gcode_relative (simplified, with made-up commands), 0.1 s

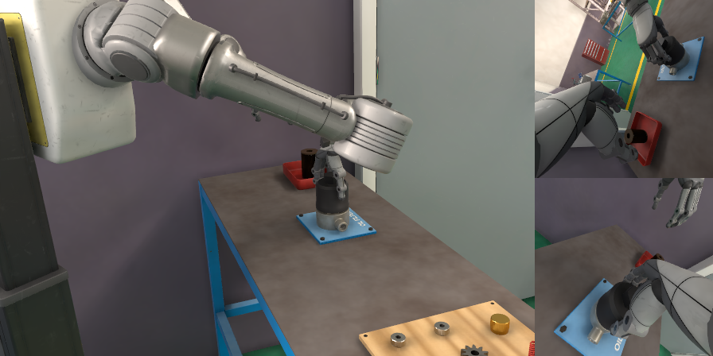R 599 -190 103, -1 -1 -100, 38 93 -1, 74, tips 11 6 134, 26 95 135, 7 98 135, -12 93 131. L 678 65 232, 34 18 -92, -47 88 0, 79, tips 11 -3 134, 25 -99 135, 7 -99 136, -11 -99 131. Base. Camera -409 -979 624, 66 66 -35, 69 -72 -6

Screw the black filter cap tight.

T1 G91 G1 X0.9 Y1.5 Z-0.1 A0.1 B0.0 C-11.6 S59.1
T2 G91 G1 X0.0 Y0.0 Z0.0 A0.0 B0.0 C0.0 S79.9
